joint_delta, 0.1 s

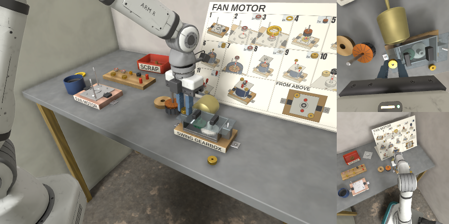R joints 64 24 106 0 50 170, 285 -453 77, 0 0 -100, -80 -60 0, 24. Torso joints 498. Base. Camera -285 -359 461, 82 -6 -56, -12 -99 -8

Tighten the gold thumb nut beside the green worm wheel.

R499500498500502504490 B500500500
